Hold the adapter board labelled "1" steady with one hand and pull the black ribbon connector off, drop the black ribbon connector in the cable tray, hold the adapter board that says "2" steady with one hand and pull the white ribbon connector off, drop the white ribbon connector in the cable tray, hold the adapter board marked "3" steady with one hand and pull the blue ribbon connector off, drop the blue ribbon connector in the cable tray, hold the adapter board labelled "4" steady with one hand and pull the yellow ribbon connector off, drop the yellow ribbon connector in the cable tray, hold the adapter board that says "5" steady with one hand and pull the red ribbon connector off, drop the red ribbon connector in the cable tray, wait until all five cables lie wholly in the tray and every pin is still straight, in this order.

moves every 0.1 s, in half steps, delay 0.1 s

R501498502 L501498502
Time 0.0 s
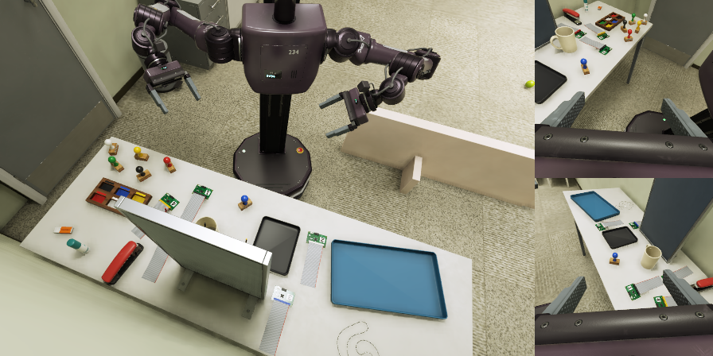C560 R435662409552554434431480430110e401654528 L548673406417556495489492599110e644664469

R501496502 L501496502
R499490503e500490500 L499490503e500490500
R499480503e500478500 L499480503e500480500
R499470503e500470500 L502470504e500470500
R501462502e497468497 L502462504e498470496
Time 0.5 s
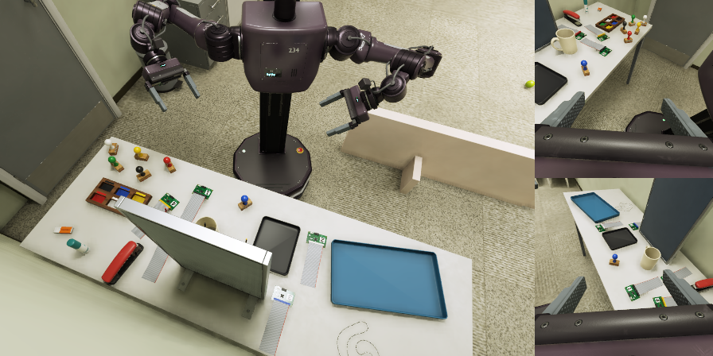C560 R435659409552554434431480430110e401652528 L548671406417556495489492599110e644662469

R501456502e496466495 L501454502e498470490
R501460502e497466497 L498462501e497470493
R502464504e499464498 L499464503e499466498
R502462504e500460500 L502462504e501460502
R501458502e500458500 L502458504e498458501
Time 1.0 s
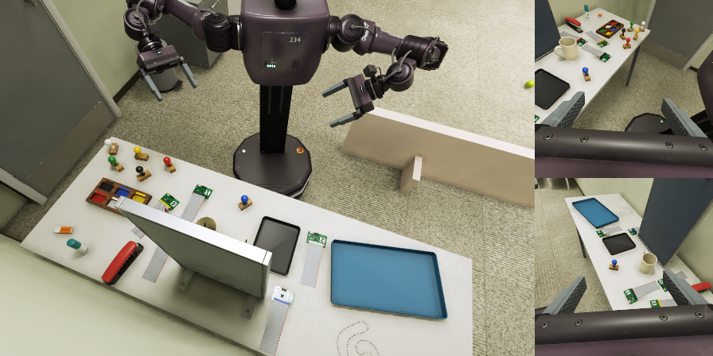C560 R435648409552554434431480430110e401642528 L548659406417556495489492599110e644653468

R501460502e499460498 L501460502e499462498
R501464502e499462498 L501464502e499464498
R501458502e499460498 L499458503e499462498
R499462503e500464500 L499464503e500464500
R500470504e500470500 L501470502e500470500
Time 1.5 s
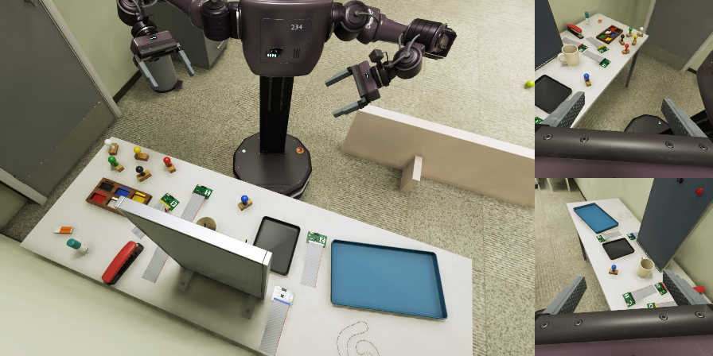C560 R435637409552554434431480430110e401631528 L548649406417556496489492599110e644641468

R501468502e499470498 L501468502e497470497
R501464502e497466499 L501464502e498468496
R501466502e500464500 L501466502e497466499
R501462502e500462500 L501462502e497462499
R499460503e499462498 L500460504e499464498
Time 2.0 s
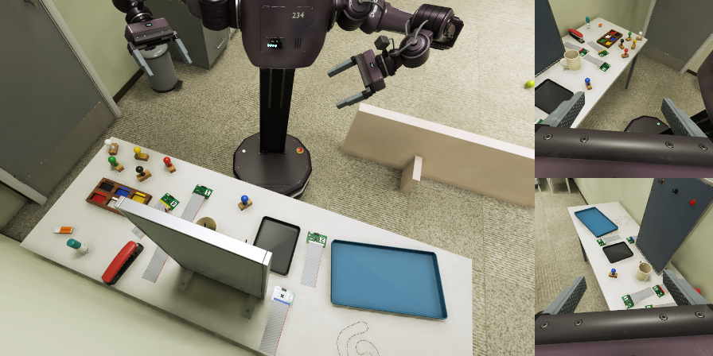C560 R435627409552554434431480430110e401622528 L548639406417556496489492599110e644632468

R500466504e499466498 L500466504e500466500
R502462504e499462498 L501462502e500462500
R501460502e499460498 L501460502e500462500
R501464502e499464498 L502464504e499466498
R501462502e499462498 L500462504e499464498
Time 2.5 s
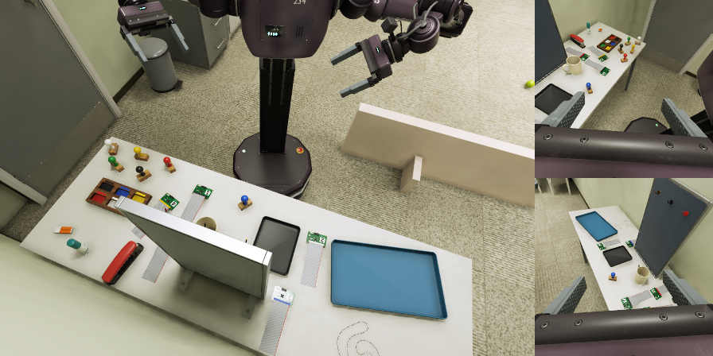C560 R435617409552554434431480430110e401611528 L548629406417556495489492599110e644622468

R499462503e499462498 L499462503e499462498
R499460503e500460500 L501460502e499462498
R502462504e500464500 L501464502e499466498
R502468504e499468498 L501468502e500468500
R501466502e499466498 L501466502e497466499
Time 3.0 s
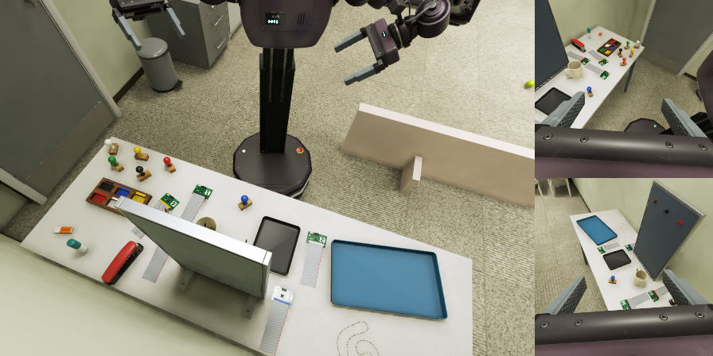C560 R435607409552554434431480430110e401601528 L548618406417556495489492599110e644612468

R501468502e500462500 L500468504e501464502
R499476503e502466504 L500476504e501464506
R500486504e501480502 L502486504e500478504
Le502490499
hold
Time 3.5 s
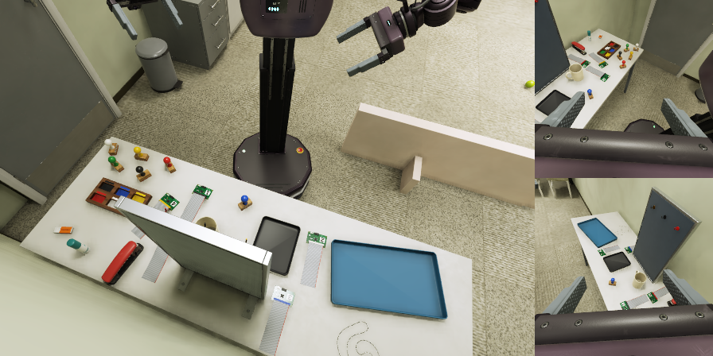C560 R435601409552554434432480430110e401593528 L548612406417556496489492599110e644603469

hold
hold
hold
R504508494500500500460 L497510497500496500462
R508522483500500500460 L493528490500488500500
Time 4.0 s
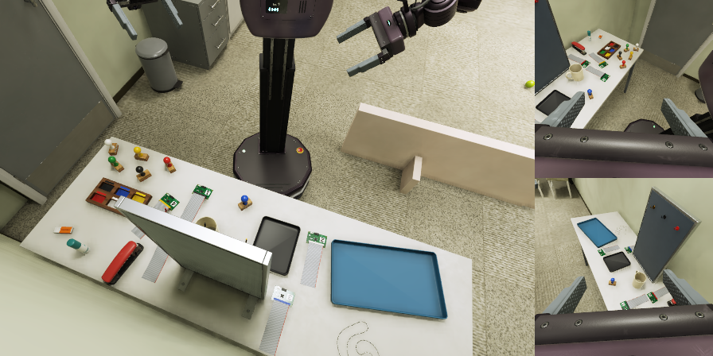C560 R435601409552554434431480430110e401593528 L548613406417556495489492599110e644602469

R516542467501502497460 L488552479497480499500
R521560453501502497460 L484570470497472499500
R525574443501502497460 L480584465497466499500
R527580438503502497460 L478592461497462497500
R527580438503502497460 L480594461498460496500
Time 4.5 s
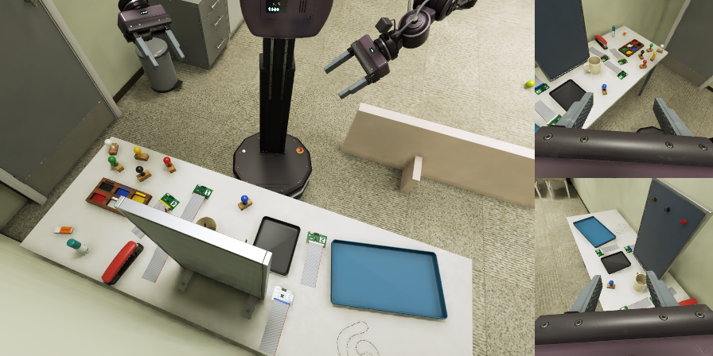C560 R440617396552554434430483430056e395591520 L543631398422557475466494594079e645602474

R529580441501504497460 L480594461497462499500
R535582451501504497466 L481594462497462499500
R542580466501502497500 L483594462497460497500
R553578487501502497500 L483594462497460497500
R564578506501504497500 L484594463497462499500
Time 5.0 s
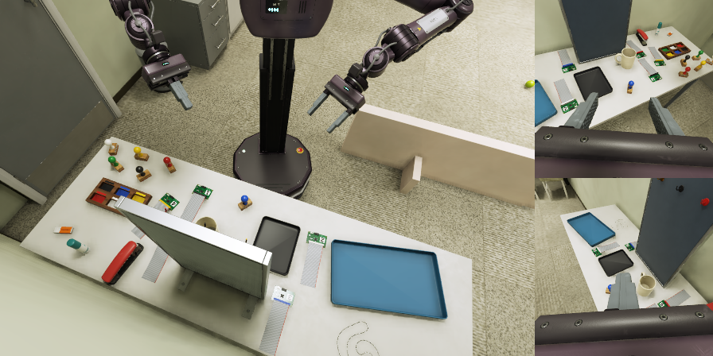C560 R449637383553554434429486431000e386590500 L538655388435558450437496578072e642616470

R571578517501504497500 L484594463497462499500
R575578521501502497500 L484596463497462497500
R575580521503502497500 L482596464498462496500
R573580520503502497500 L484596463498462496500
R573578520501502497500 L485594465499462498500
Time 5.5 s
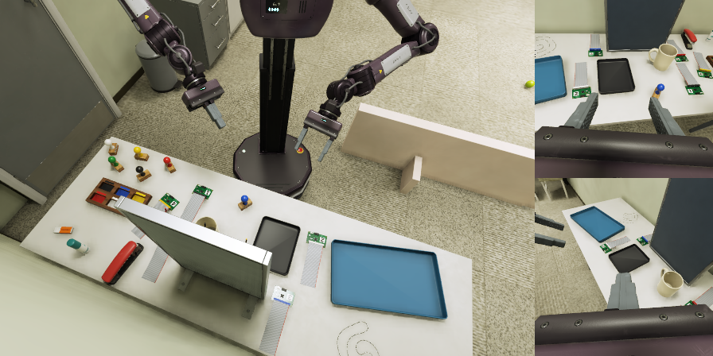C560 R470662386553554434427490433000e383593483 L533684376460558429412498547072e629640469

R573578520501502497500 L486588473501462497500
R573578522503502497500e519558406 L489570485507466497500
R573578522503502497500 L495552498514472498500
R575576521501502497500 L499532512523478498500
R576580523501502497500 L501518522530480500500
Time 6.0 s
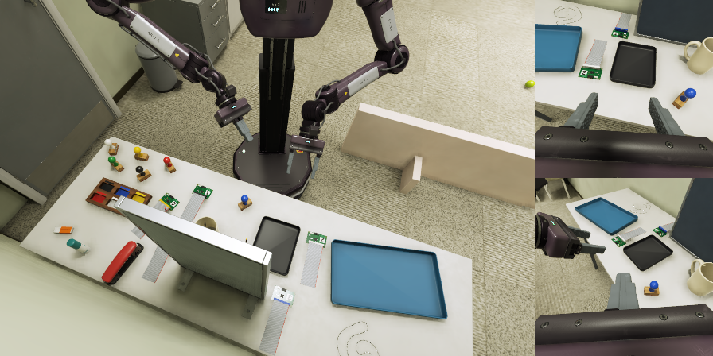C560 R488682391553553434425494434000e387608459 L530703371483563424402498520072e611656466

R575578521501502497500 L502510525532482499500
R573578522503502497500 L501510526532482499500
R573578522503502497500 L501510526531482501500
R571576521501502497500 L501510528533482501500
R565570519501502497500 L501510528533482501500
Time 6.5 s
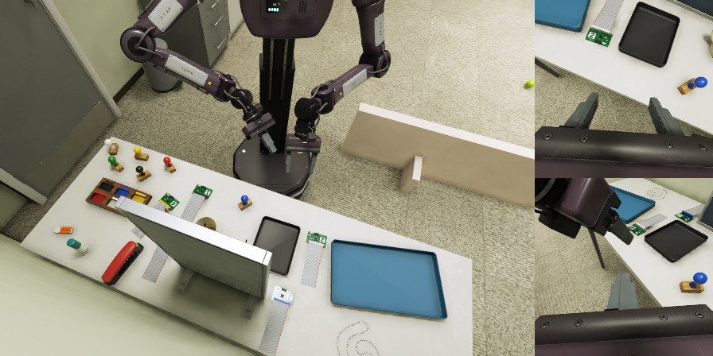C560 R511707397554553435424498435000e404632443 L530707377496585447400495500072e599663469

R557560516501502497500e565554484 L501508528533482501500
R542542512502502499500 L500508529533482501500
R526526508 L499508527532482499500
R509510505 L501506526530484500500
R502500504 L500504524526486499500
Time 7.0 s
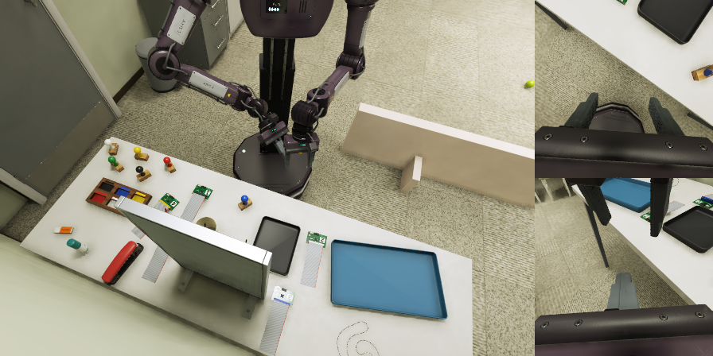C560 R522719400554553434423499437000e418645440 L530710385502597476402497481072e579669474

R501498502 L498504521520488500500
L499500512513492501500
hold
hold
hold
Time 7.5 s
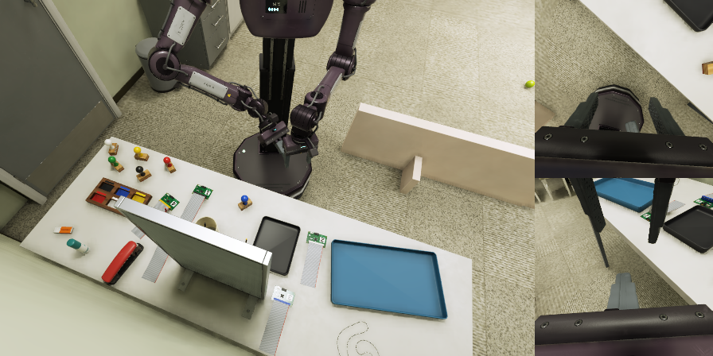C560 R522719400554553434423499437000e419645440 L530711388503599490403500474072e570669473

hold
hold
L503498503
R500498504
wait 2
R501500502
hold
B503499493
